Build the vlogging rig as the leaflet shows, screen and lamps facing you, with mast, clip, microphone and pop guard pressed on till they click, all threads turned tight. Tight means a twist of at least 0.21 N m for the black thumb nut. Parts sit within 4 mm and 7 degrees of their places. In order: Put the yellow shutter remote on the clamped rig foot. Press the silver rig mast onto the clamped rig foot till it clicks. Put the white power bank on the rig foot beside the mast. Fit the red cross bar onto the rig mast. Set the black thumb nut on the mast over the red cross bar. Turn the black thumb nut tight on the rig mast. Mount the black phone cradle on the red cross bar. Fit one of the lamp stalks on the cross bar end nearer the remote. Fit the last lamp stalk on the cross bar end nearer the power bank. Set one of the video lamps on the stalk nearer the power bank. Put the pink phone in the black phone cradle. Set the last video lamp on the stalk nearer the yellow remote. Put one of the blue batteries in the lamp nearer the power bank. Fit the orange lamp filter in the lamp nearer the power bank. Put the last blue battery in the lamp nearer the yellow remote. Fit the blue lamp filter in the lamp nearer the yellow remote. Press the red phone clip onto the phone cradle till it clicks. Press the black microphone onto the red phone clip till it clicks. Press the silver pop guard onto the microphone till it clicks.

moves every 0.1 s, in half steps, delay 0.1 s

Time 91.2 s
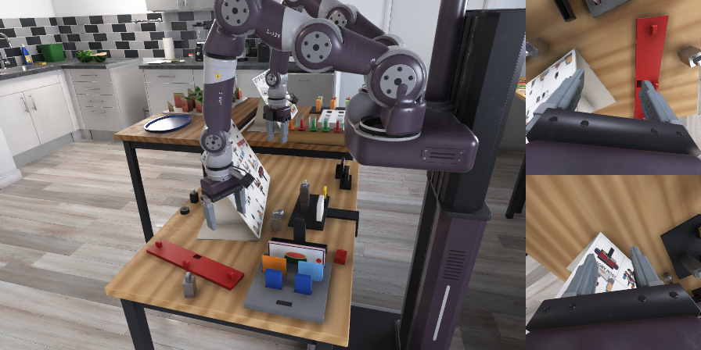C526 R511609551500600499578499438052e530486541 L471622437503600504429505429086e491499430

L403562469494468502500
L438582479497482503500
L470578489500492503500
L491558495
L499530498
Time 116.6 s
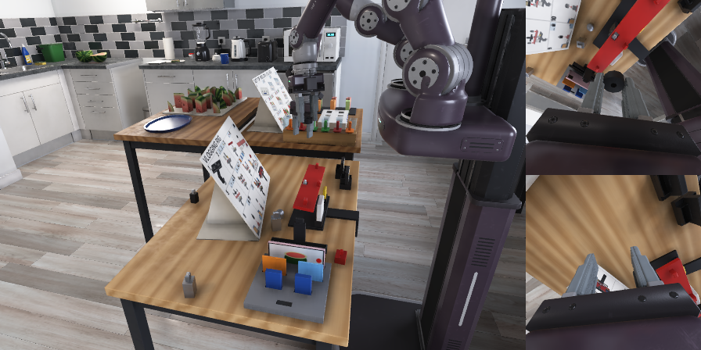C526 R537609563499600499578500438052e555486553 L533573493505598480597500526031e558467467

hold
hold
hold
hold
hold
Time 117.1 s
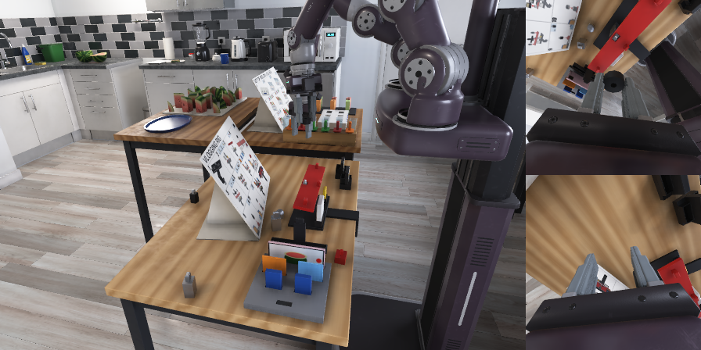C526 R536610563500600499578499438052e555486553 L532573493506598480597500526031e558467467

hold
hold
hold
L503514497
L503534497
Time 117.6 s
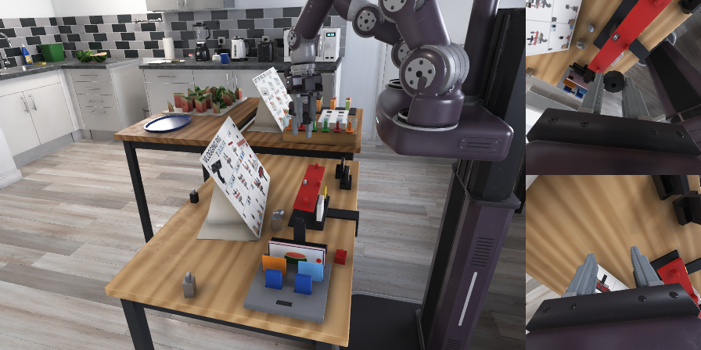C526 R536610563500600499578499438052e555486553 L532573493506598480597500526031e558467467

L503564497
L502592499
L502614499
L503624497
L503620497501500502500
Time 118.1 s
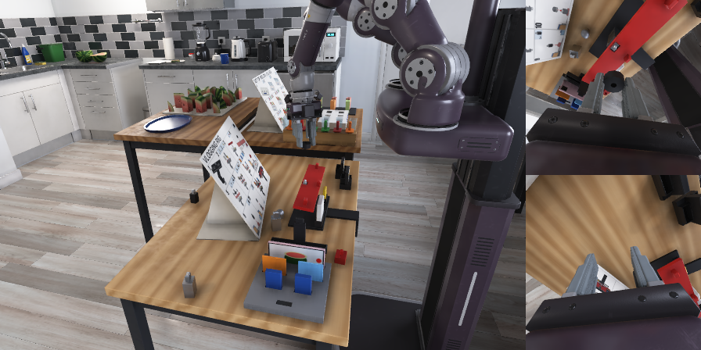C526 R536610563500600499578499438052e555486553 L532596493506598479597499526031e552478475

L503608497
L503580497
L502548496501500502500
L502520496
L503506497
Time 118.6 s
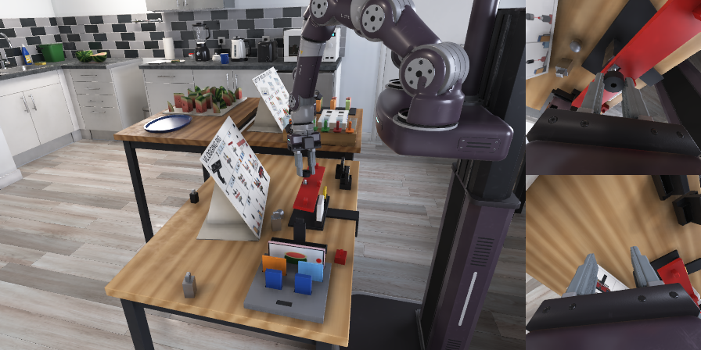C526 R536610563500600499578499438052e555486553 L532618493506598479597500526031e545496484

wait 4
L500498497
hold
L500498497
hold
hold
L502500496
L501504494498500501500
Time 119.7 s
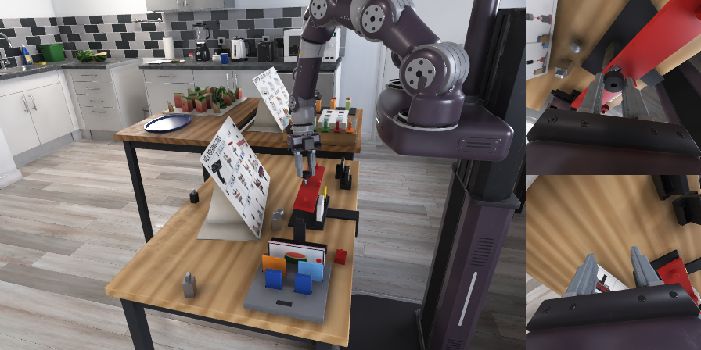C526 R536610563500600499578499438052e555486553 L532618493506598479597500526031e545497484

L501506494
L500506497
L502508499
L502508499
L500506497
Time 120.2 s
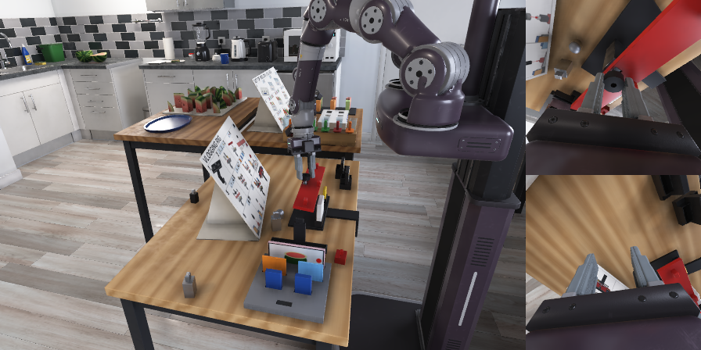C526 R536610563500600499578499438052e555486553 L532620493505597478597501526031e544499485

L500506497
L502508499
L502508499
L503506497
hold
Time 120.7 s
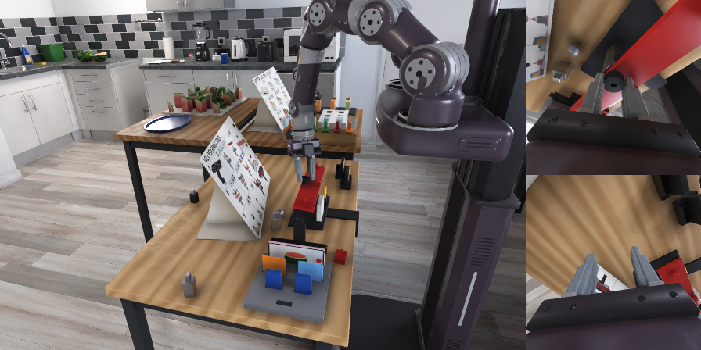C526 R536610563500600499578499438052e555486553 L532622493505598478597501526031e544501485

hold
hold
L503498497500500500510
hold
hold
hold
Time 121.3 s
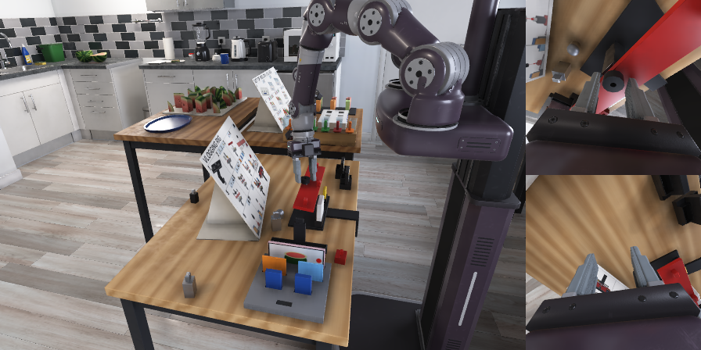C526 R536610563500600499578499438052e555486553 L532623493505598478597500526041e544501485

L499498498507500502500
L500498500517500504500
L500500500524500506500
L501502502526500509500
L502500499522500508500
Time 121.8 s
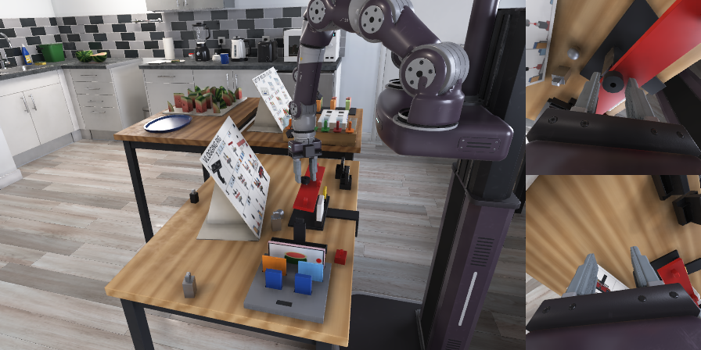C526 R536610563500600499578499438052e555486553 L532623493503599488597500525041e543499483

hold
hold
L500500500
hold
L502498499500500500460
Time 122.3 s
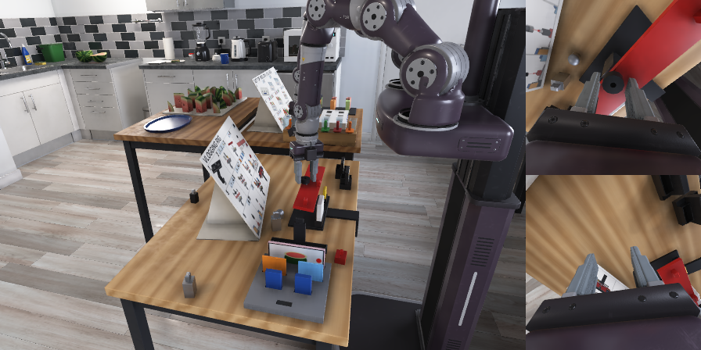C526 R536610563500600499578499438052e555486553 L532623493500600498597501525041e543498481

hold
hold
hold
hold
hold
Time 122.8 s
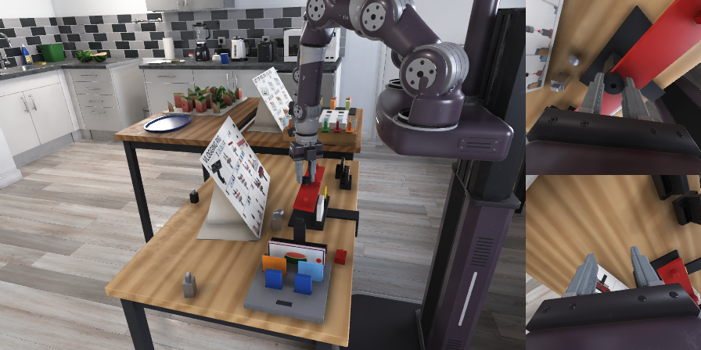C526 R536610563500600499578499438052e555486553 L532623493500600498597501526031e543498481

L503500497500522500500
L503500497500564500500
L503500497500594500500
L503502497500606500500
L504502499501608502500
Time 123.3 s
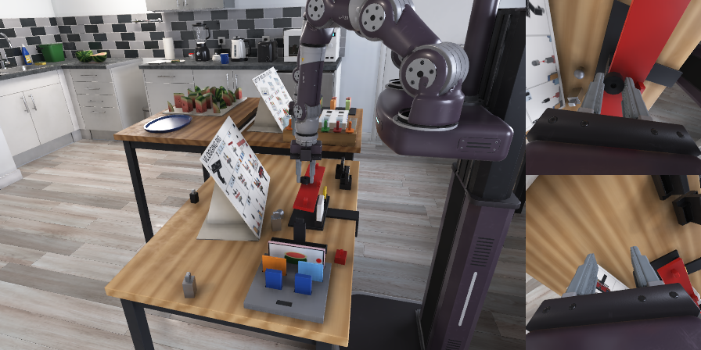C526 R536610563500600499578499438052e555486553 L532623493499600498597500477031e542498482

L504500499501606502500
L504500499500606503500
L504500499500608503500
L506500498501608502500
L506500498500608500500
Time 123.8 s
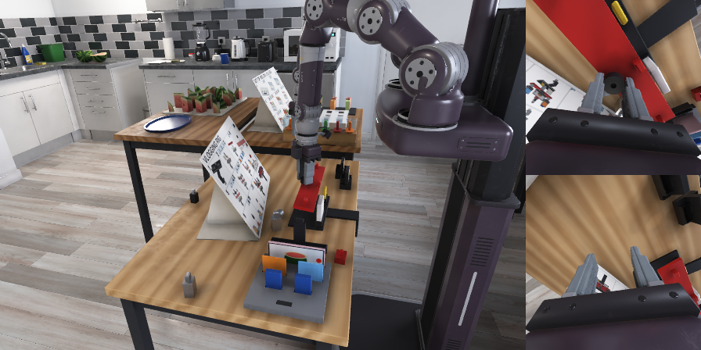C526 R536610563500600499578499438052e555486553 L531623493498600499537500407031e542498482

L506500498500608500500
L506500498500608500500
L505502496500608500500
L503502495498606501500
L505500493498608501500
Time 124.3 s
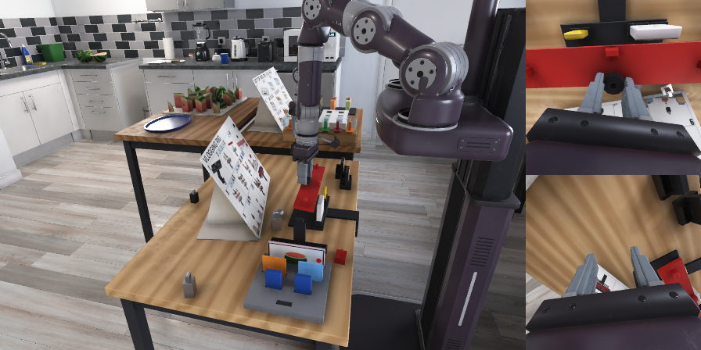C526 R536610563500600499578499438052e555486553 L531623494497600501444500417031e540497483

L505502493497606500500
L504502492497606500500
L504502492496608501500
L504500492496608501500
Re498502501 L504500492496608501500e516508484
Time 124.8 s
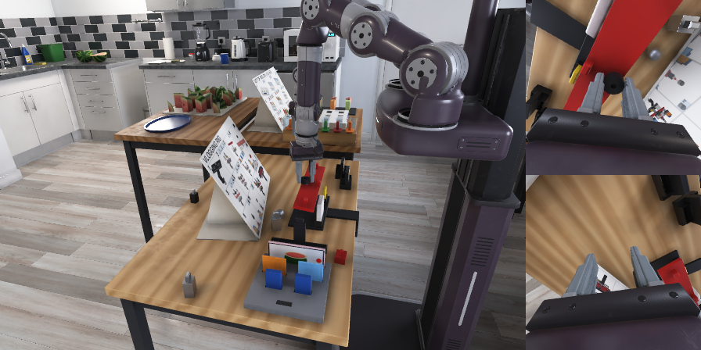C526 R536610564500600499578499438052e555486553 L531624494498600503400498499031e539497483

L504500492496608501500
L504500492496626501500
L501500492494646502500
L501500492495652504500
L501500492497632503500
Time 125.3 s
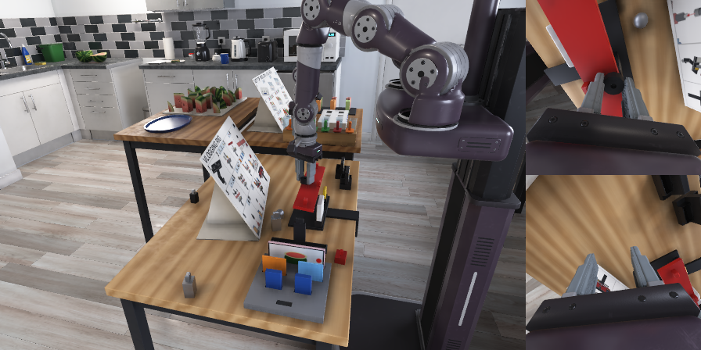C526 R536610563500600499578499438052e555486553 L530624495500600503438497578031e540498483

L501500494498612501500
L501500494500606503500
L501502494500608503500
L501502494500584503500
L500502497498544501500
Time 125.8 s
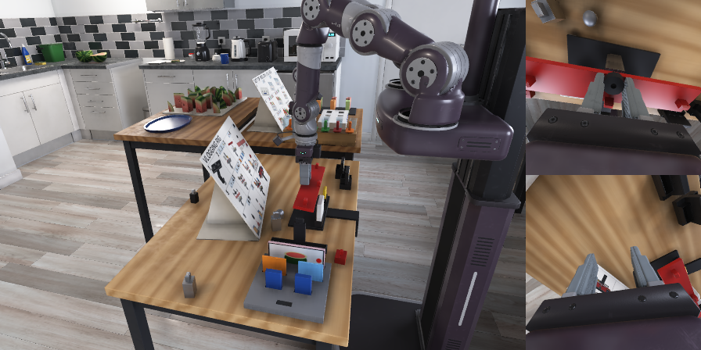C526 R536610564500600499578499438052e555486553 L531624495499600502533498594031e539498483

hold
L500502497
hold
L500502497497504500510
L500502497497502500500
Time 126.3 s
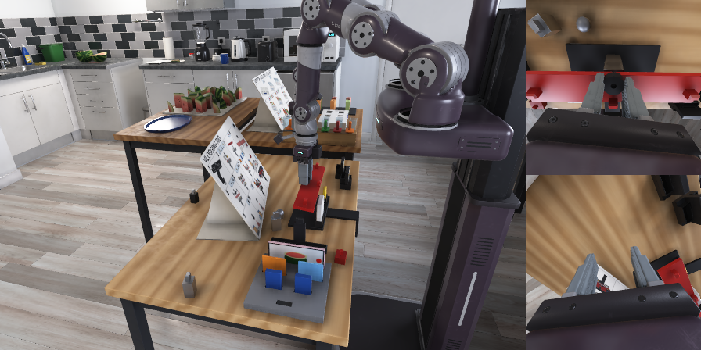C526 R536610563500600499578499438052e555486553 L531624495499600502542499591031e539498483

L500496497497474500500
L506490492493428495500
L509490489492396494500
L505496493495384497500
L502498493497382500500
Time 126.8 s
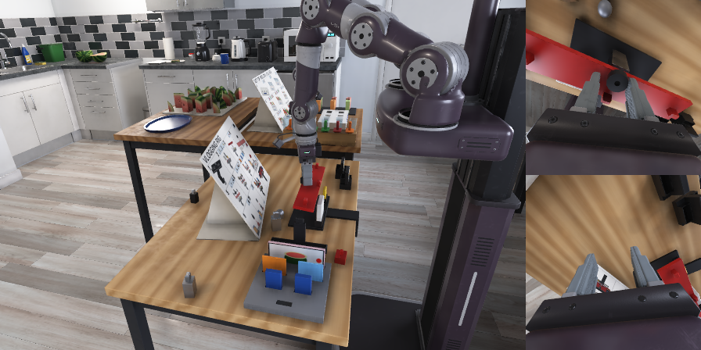C526 R536610564500600499578499438052e555486553 L532623494503600500491500600041e539497483

L502498490500382500500
L501498489500380500500
L504500486500382500500
L507500489498382501500
L507500489498382501500
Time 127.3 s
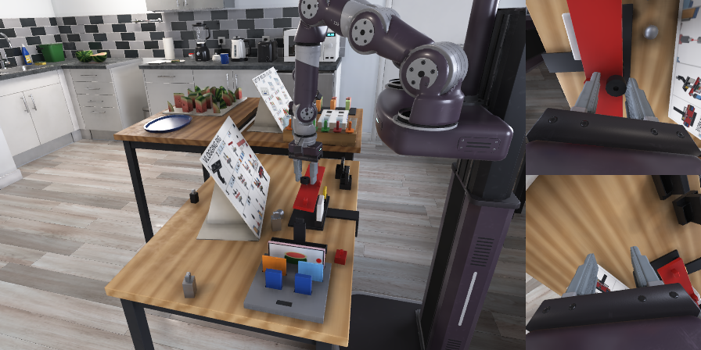C526 R536609563500600499578499438052e555486553 L531623493501600504408500539041e538497481

L506500492500382500500
L504500492501382502500
L503500495501384502500
L503500495498384501500
L503500495498384501500
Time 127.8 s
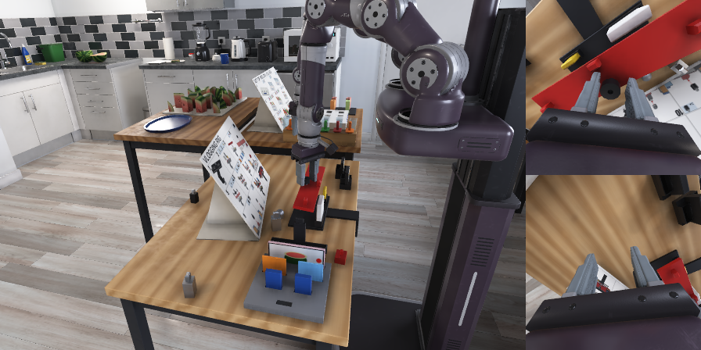C526 R536610563500600499578499438052e555486553 L531623491496600503422499437041e542497479

L503500495501382502500
L501500494500384503500
L498500488498382501500
L498498486498382501500
L500498482498382501500
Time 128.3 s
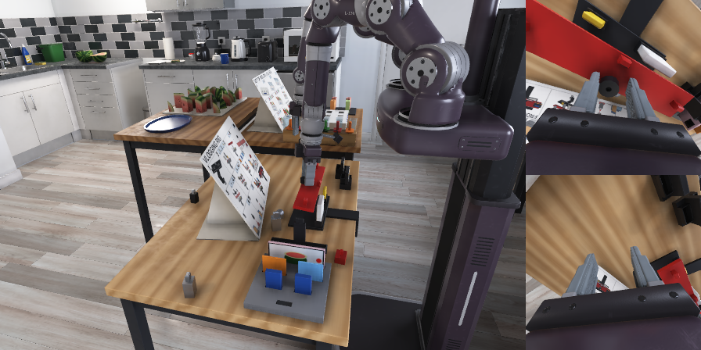C526 R536610564500600499578499438052e555486553 L532623492494600499518500402043e545497480

Re501500502 L507498481496382501500e502502506
Re501500502 L509498480496382501500e493502514
L513498481496382501500e495500512
L514498486496384501500e497502505
L514498486497390500500e494504502
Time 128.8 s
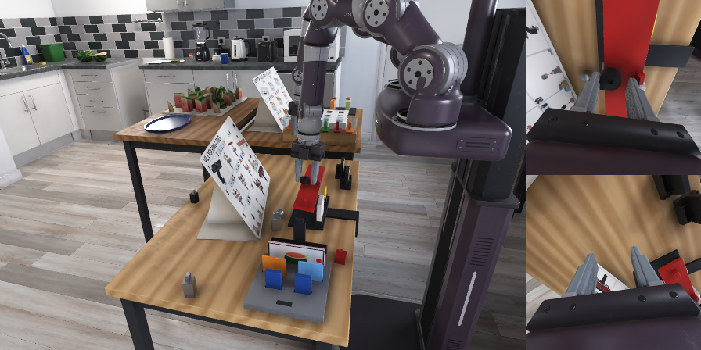C526 R535610563500600499578499438052e555485553 L532623491496600493595502470042e545497481

Re498502501 L514500488497402500500e488502505
L509500495497412500500e482502507
Re497502500 L507500502500442500500e483500514
L505502509501476502500e489500512
L503502510e498502510
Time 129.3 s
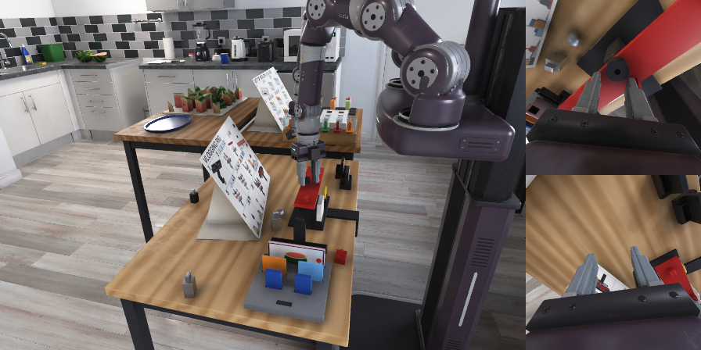C526 R536609562500600499578500438052e555485553 L534622488503600490591501540039e543497482

Le499502508
Re500500500 Le533516470
Re500500500 Le547522456
hold
hold
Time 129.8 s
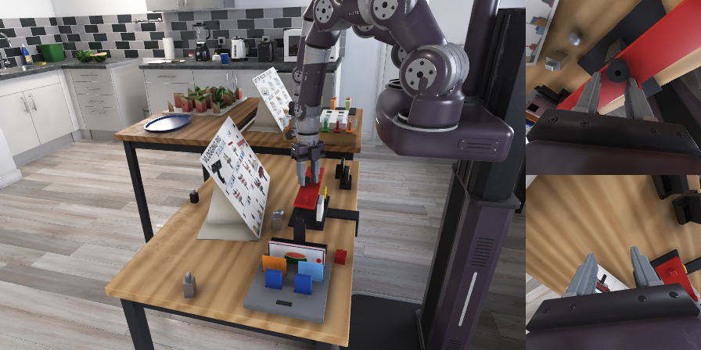C526 R536609563500600499578499438052e555486553 L533622488502599489591503541039e547499478

Re500498500 Le506506492
Re500498500 Le514512483
Re499500498 Le520516478
Re500500500 Le520518478
Re500500500 L503502510e521520475
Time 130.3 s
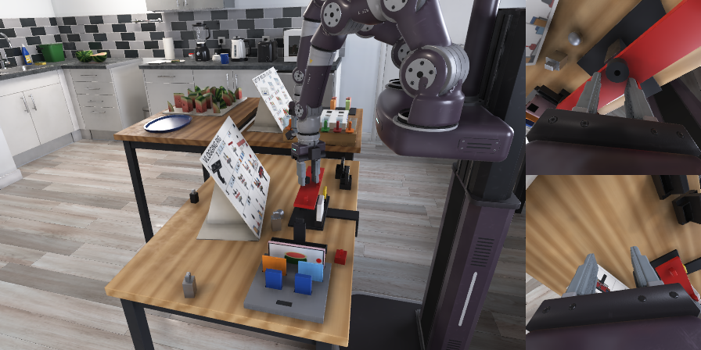C526 R536609563500600499578499438052e555486553 L534622488502599489591503541039e551501473

Re500500500 Le521522475
Re500500500 Le522522474
Re498502501 L503502510503498500487e522522476
L503502510503500500500
L503504510504512502500
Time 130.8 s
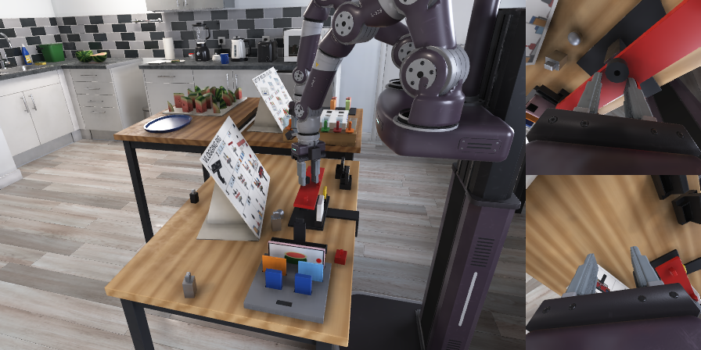C526 R536609563500600499578499438052e555486553 L534622489502599489591503542027e557506467

L501502507503552500500
L501502507503594500500
L502502509502616499500
L509502511502618499500
L519502507499592498500
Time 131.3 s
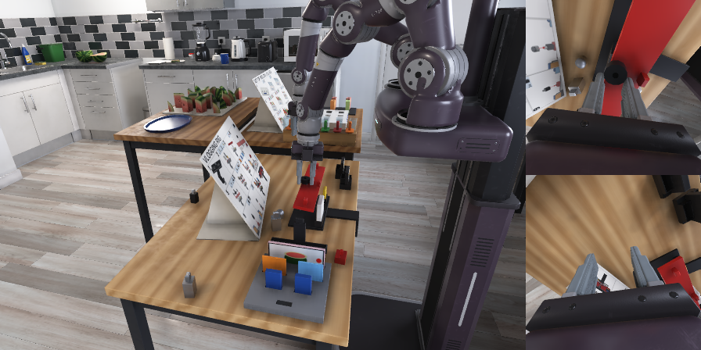C526 R535610563500600499578499438052e555486553 L531623489495599492598504480030e558506466

L524502504497566497500
L526502497499550496500
L528502493499546496500
L527500488496544495500
L524500485496548495505
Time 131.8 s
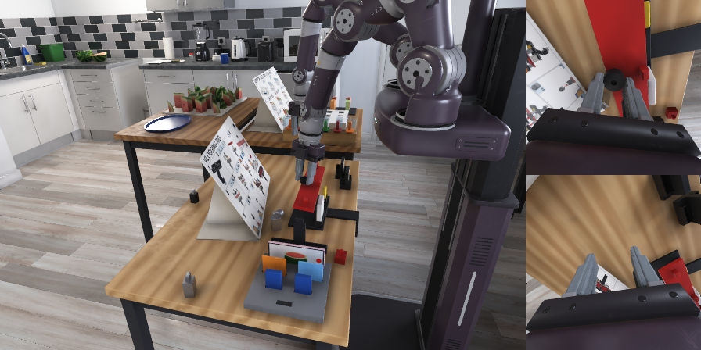C526 R536610564500600499578499438052e555485553 L530623492490599496575506434031e559505467

L524500485496576495500
L526500484495604497500
L524500482493618498500
L525500479493622498500e483492504
L522502479492618496500
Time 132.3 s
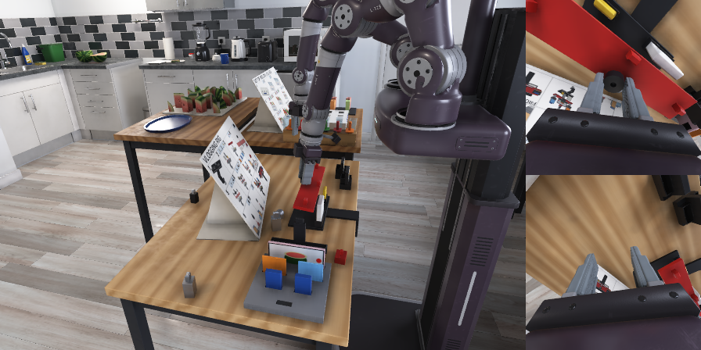C526 R536610564500600499578499438052e555485553 L531623494488599504506505400032e557503467

L518502477493612498500
L515502477493608498500
L513504478492606499500
L515504480492608499500
L515504480492616499500
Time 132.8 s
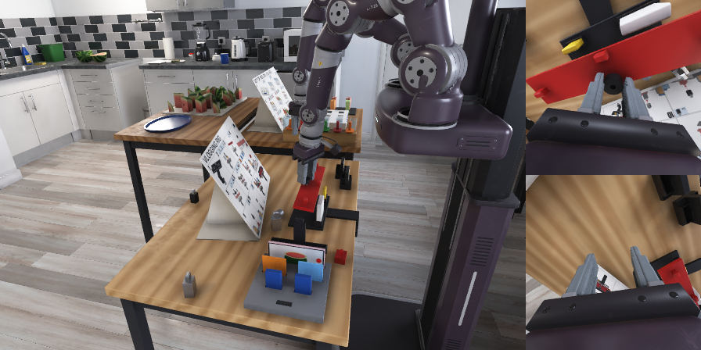C526 R536610564500600499578499438052e555485553 L532623494495599511420503440031e554501467

L517504480492620499500
L517504480494622499500
L520504481493622498500
L521504482493622498500
L523504481493622498500
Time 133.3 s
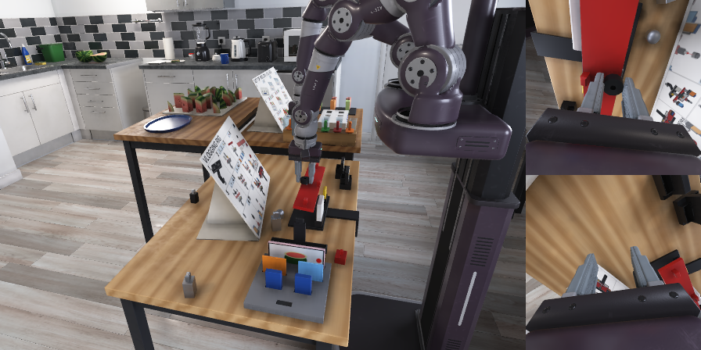C526 R535610564500600499578499438052e555485553 L532623493504600509408500539031e555504463

L525504479495622497500
L526504478495624497500
L526504475493624495500
L527504473492622496500
L525504471492624496500
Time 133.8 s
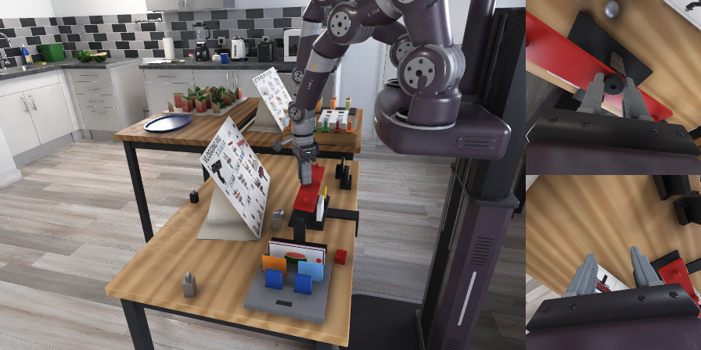C526 R536610564500600499578499438052e555485553 L531623494507600501491500600031e555506464

L522504471493598495500
L518504472493554495500
L517504473493518495510
L515504474493502495509
L512504480493474495500
